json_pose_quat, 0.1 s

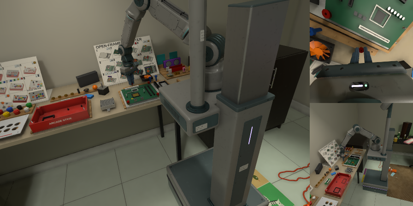R 535 298 39, 0 1 -100, -48 88 0, 14. Base. Camera -582 492 544, 81 -25 -52, -35 -93 -11
{"arm": {"position": [0.535, 0.298, 0.039], "rotation": [0.003, -0.249, 0.968, 0.002], "gripper": 0.014}, "base": [0.000, 0.000, 0.000]}

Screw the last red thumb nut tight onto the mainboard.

{"arm": {"position": [0.531, 0.301, 0.062], "rotation": [-0.002, -0.312, 0.950, 0.002], "gripper": 0.000}}
